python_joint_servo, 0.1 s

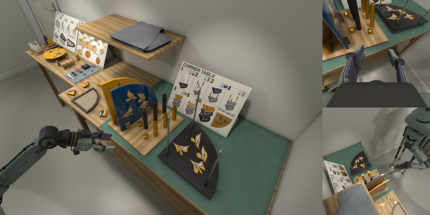R joints -93 64 75 133 -90 -64 5, 671 37 901, 58 -58 -57, -66 -74 9, 63. Torso joints 608. Base. Camera 353 -385 1604, 64 30 -71, 42 -91 0
arm.servo_j([-1.620, 1.113, 1.302, 2.319, -1.569, -1.119, 0.088])
arm.gripper.move(0.063)
torso.move(0.608)
base.move(0.000, 0.000, 0.000)

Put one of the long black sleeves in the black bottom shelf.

arm.servo_j([-1.490, 1.055, 1.379, 2.339, -1.181, -0.985, 0.016])
arm.gripper.move(0.044)
